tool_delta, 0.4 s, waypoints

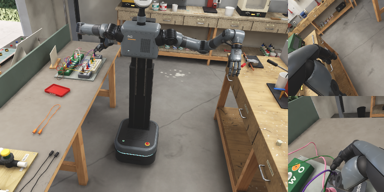R -442 968 2171, -72 67 -19, -9 18 98, 2, tips 17 33 123, 25 59 125, 6 44 74, -13 40 66. L 595 698 1365, 0 100 0, 14 0 99, 96, tips 17 13 122, 29 -106 123, 6 -107 125, -18 -107 121. Base. Camera 1057, 3 56 83, 100 -5 0

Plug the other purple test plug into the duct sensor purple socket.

R498501501500500500498t500504501i500491500m500500500r500500500 B500500500
